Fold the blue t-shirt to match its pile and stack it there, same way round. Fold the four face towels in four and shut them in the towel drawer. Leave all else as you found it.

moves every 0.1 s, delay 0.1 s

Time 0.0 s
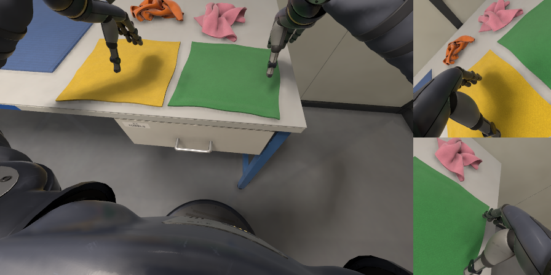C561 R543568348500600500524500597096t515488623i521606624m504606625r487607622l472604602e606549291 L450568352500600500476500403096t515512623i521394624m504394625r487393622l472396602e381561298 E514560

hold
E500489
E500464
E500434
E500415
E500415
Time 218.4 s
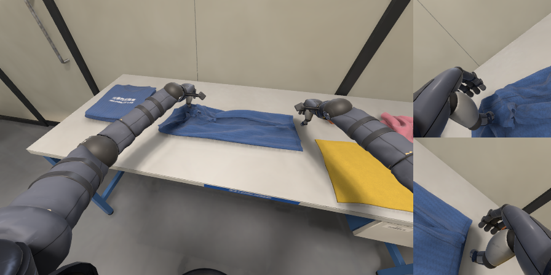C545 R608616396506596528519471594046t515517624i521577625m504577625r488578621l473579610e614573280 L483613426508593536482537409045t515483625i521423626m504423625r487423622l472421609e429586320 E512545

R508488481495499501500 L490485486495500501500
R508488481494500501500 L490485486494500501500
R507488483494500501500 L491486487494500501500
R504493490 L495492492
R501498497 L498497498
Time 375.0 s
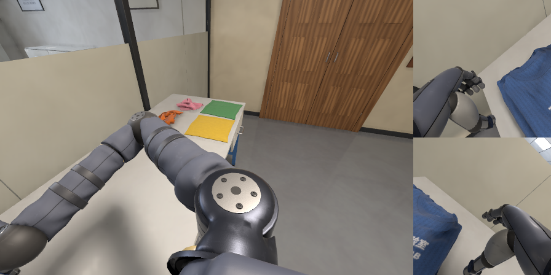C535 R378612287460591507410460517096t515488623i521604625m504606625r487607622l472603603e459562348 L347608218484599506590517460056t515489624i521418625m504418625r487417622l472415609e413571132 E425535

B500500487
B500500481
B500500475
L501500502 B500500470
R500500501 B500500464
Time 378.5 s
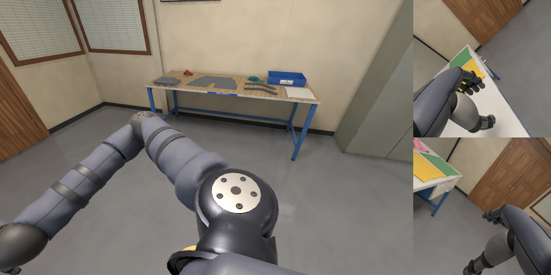C535 R378612287460591507410460517096t515488623i521604625m504606625r487607622l472603603e460562348 L348608218484599507590517459056t515489624i521418625m504418625r487417622l472415609e413571132 E425535

B500500459
L500500499 B500500464
B500500469
R500499499 B500500475
L500499499 B500500481
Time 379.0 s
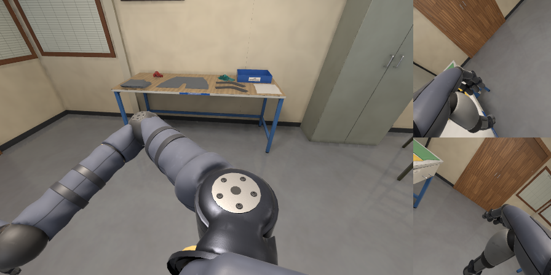C535 R378613287460591507410460517096t515488623i521604625m504606625r487607622l472603603e460562348 L347608218484599507590517459056t515489624i521418625m504418625r487417622l472415609e413571132 E425535

R500500499 B500500487
R500500498 L500500498500499500500 B500500493
B501500498
B503500500
L500500500 B507500501
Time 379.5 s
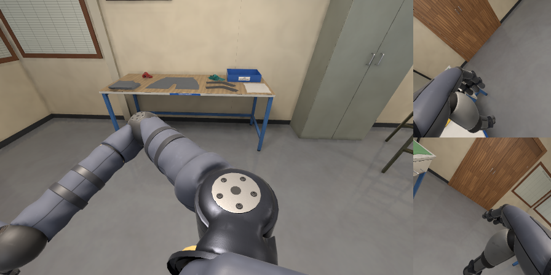C535 R378612286460591507410459517096t515488623i521604625m504606626r487607622l472603603e459562348 L347608218484599506590517460056t515489624i521418625m504418625r487417622l472415609e413571132 E425535

B511500501
B515500501
B519500501
B523500500
B527500500
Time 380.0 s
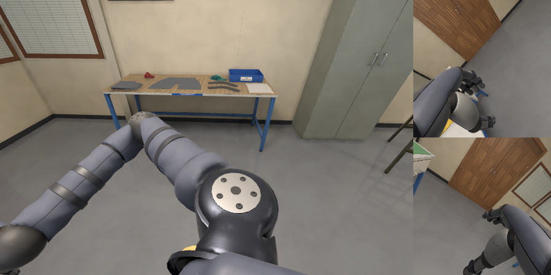C535 R378612286460591507410459517096t515488623i521604625m504606626r487607622l472603603e459562348 L347608218484599506590517460056t515489624i521418625m504418625r487417622l472415609e413571132 E425535

B530500501
B534500501
B538500501
B541500501
B544500501
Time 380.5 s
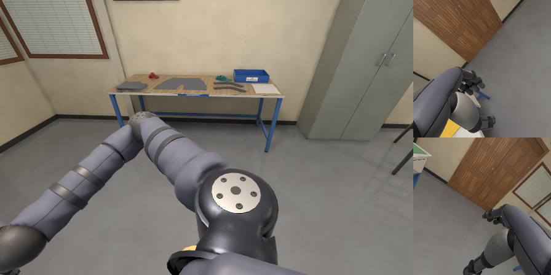C535 R378612286460591507410459517096t515488623i521604625m504606626r487607622l472603603e459562348 L347608218484599506590517460056t515489624i521418625m504418625r487417622l472415609e413571132 E425535

B547500500
B550500501
B553500501
B556500501
B558500501
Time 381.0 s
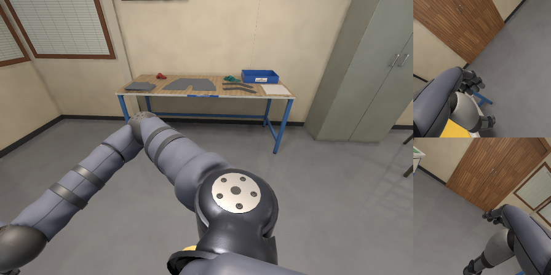C535 R378612286460591507410459517096t515488623i521604625m504606626r487607622l472603603e459562348 L347608218484599506590517460056t515489624i521418625m504418625r487417622l472415609e413571132 E425535

B561500501
B563500501
B565500501
B567500501
B569500501
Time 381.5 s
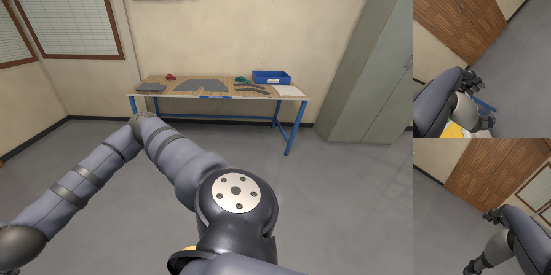C535 R378612286460591507410460517096t515488623i521604625m504606626r487607622l472603603e459562348 L347608218484599506590517460056t515489624i521418625m504418625r487417622l472415609e413571132 E425535

B570500502
B571500502
B573500501
B574500501
B574500502
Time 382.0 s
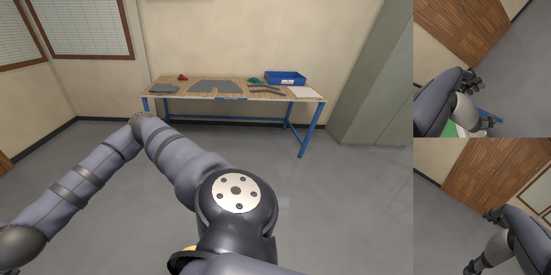C535 R378612286460591507410460517096t515488623i521604625m504606626r487607622l472603603e459562348 L347608218484599506590517460056t515489624i521418625m504418625r487417622l472415609e413571132 E425535

B574500502
B575500501
B575500501
B574500501
B574500502
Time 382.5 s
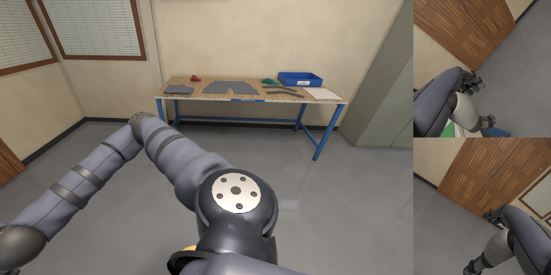C535 R378612286460591507410460517096t515488623i521604625m504606626r487607622l472603603e459562348 L347608218484599506590517460056t515489624i521418625m504418625r487417622l472415609e413571132 E425535

B574500502
B573500501
B571500501
B570500501
B569500501
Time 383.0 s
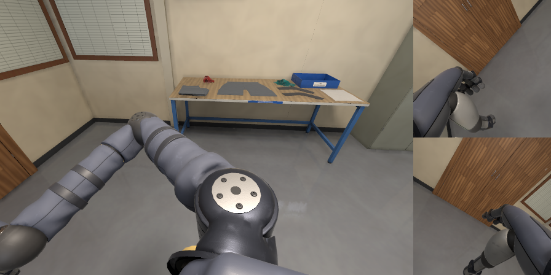C535 R378613286460592507410460517096t515488623i521604625m504606626r487607622l472603603e460562348 L348608218484599506590517460056t515489624i521418625m504418625r487417622l472415609e414571132 E425535

B568500501
B566500502
B564500502
B561500501
B559500501
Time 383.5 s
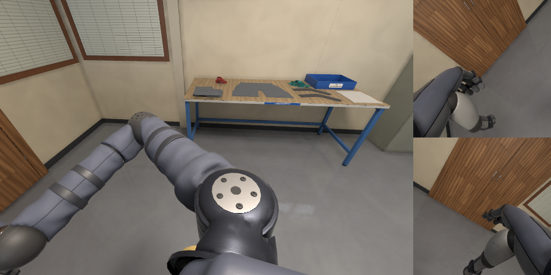C535 R378613286460592507410460517096t515488623i521604625m504606626r487607622l472603603e460562348 L348608218484599506590517460056t515489624i521418625m504418625r487417622l472415609e414571132 E425535

B557500501
B554500501
B551500501
B548500501
R501499500 B545500501
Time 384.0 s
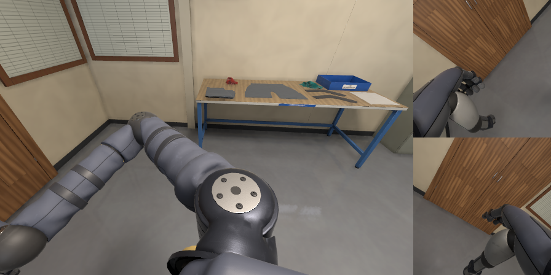C535 R378613286460592507410460517096t515488623i521604625m504606626r487607622l472603603e460562348 L348608218484599506590517460056t515489624i521418625m504418625r487417622l472415609e414571132 E425535

B541500501
B538500501
B535500500
B531500500
B527500500
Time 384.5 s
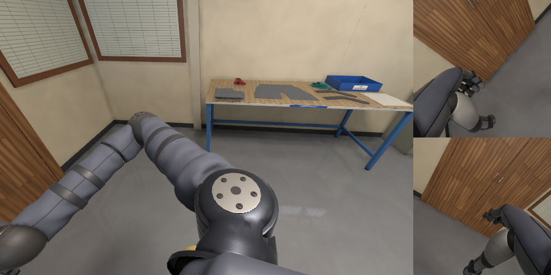C535 R378613287460592507410460517096t515488623i521604625m504606626r487607622l472603603e460562348 L348608218484599506590517460056t515489624i521418625m504418625r487417622l472415609e413571132 E425535

B524500501
B520500500
B516500500
B512500500
B509500500
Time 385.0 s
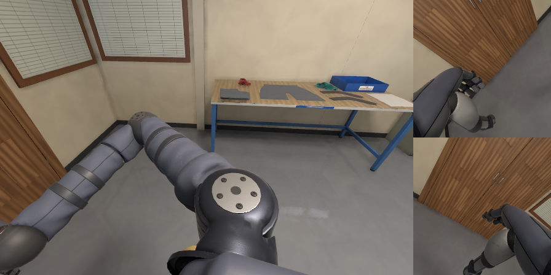C535 R378613287460592507410460517096t515488623i521604625m504606626r487607622l472603603e460562348 L348608218484599506590517460056t515489624i521418625m504418625r487417622l472415609e414571132 E425535

hold
B501500501
B500500505
B500500510
B500500516
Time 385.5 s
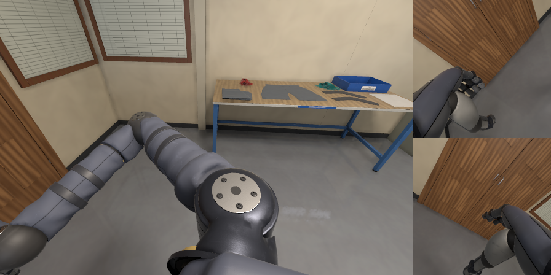C535 R378612286460591507410460517096t515488623i521604625m504606626r487607622l472603603e459562348 L347608218484599506590517460056t515489624i521418625m504418625r487417622l472415609e413571132 E425535

B500500522
R500500499 L500500499 B500500528
B500500533
R500500499 B500500538
L500500499 B500500542
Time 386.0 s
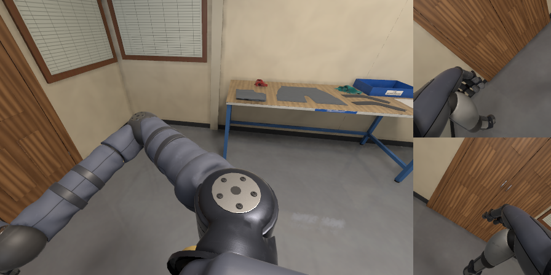C535 R378612286460591507410460517096t515488623i521604625m504606626r487607622l472603603e459562348 L348608217484599506590517460056t515489624i521418625m504418625r487417622l472415609e413571132 E425535

R500500499 B500500547
L500500499 B500500552
R500499499 B500500557
B500500560
L501500499 B500500564
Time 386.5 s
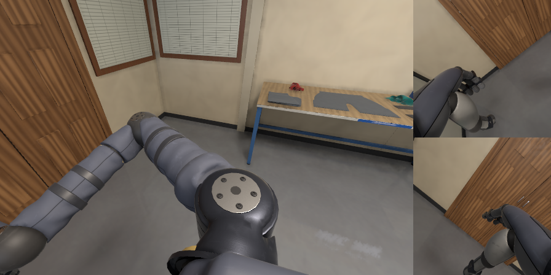C535 R378613286460591507410460517096t515488623i521604625m504606626r487607622l472603603e459562348 L348608217484599506590517460056t515489624i521418625m504418625r487417622l472415609e413571132 E425535

B500500568
B500500571
R500500499 L500499499 B500500574
B500500576
B500500579
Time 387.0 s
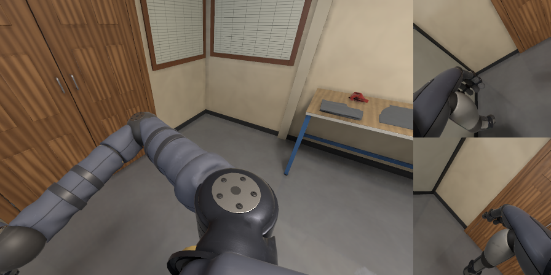C535 R378612286460591507410460517096t515488623i521604625m504606626r487607622l472603603e459562347 L348608217484599506590517460056t515489624i521418625m504418625r487417622l472415609e414571132 E425535

B500500581
B500500583
B500500584
B500500584
B500500585
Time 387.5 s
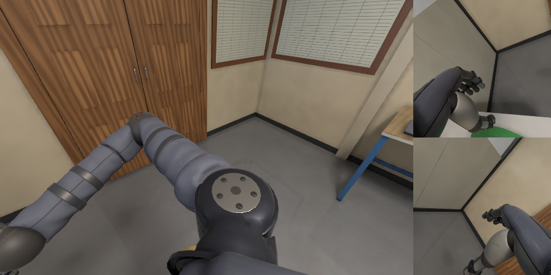C535 R378613286460591507410460517096t515488623i521604625m504606626r487607622l472603603e459562347 L348608217484599506590517460056t515489624i521418625m504418625r487417622l472415609e414571132 E425535

B500500585
B500500585
B500500584
B501500584
B501500582
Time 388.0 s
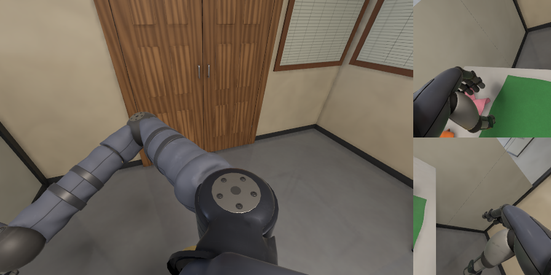C535 R378613286460592507410460517096t515488623i521604625m504606626r487607622l472603603e459562348 L348608217484599506590517460056t515489624i521418625m504418625r487417622l472415609e414571132 E425535

R500500500500499500500 B500500580
B500500578
B500500576
R501499500 B500500573
B500500570
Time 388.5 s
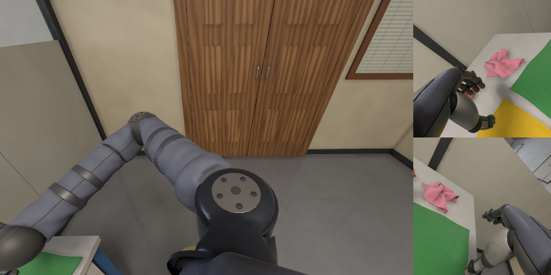C535 R378613286460592507410460516096t515488623i521604625m504606626r487607622l472603603e459562348 L348608217484599506590517460056t515489624i521418625m504418625r487417622l472415609e414571132 E425535

B500500566
B500500563
B500500559
B500500554
L500500501 B500500549
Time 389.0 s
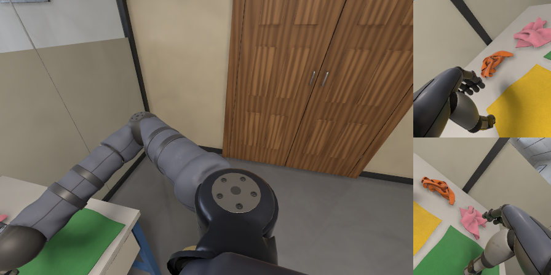C535 R378612286460592507410460516096t515488623i521604625m504606626r487607622l472603603e459562348 L348608217484599506590517460056t515489624i521418625m504418625r487417622l472415609e414571132 E425535

R501500501 B500500545
B500500541
B500500536
B500500530
R500500501 B500500525
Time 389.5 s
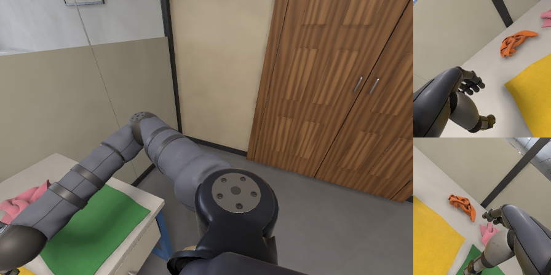C535 R378612286460592507410460516096t515488623i521604625m504606626r487607622l472603603e459562348 L348608217484599506590517460056t515489624i521418625m504418625r487417622l472415609e414571132 E425535

B500500519
R500500501500501500500 L500500501 B500500514
R501500501 L500500502 B500500508
hold
hold
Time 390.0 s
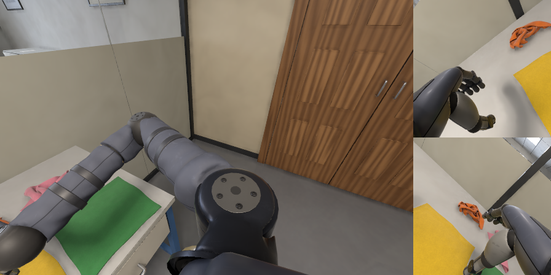C535 R378613286460592507410460517096t515488623i521604625m504606626r487607622l472603603e459562348 L347608217484599506590517460056t515489624i521418625m504418625r487417622l472415609e413571132 E425535

hold
E508502
E530505
E562510
E595514
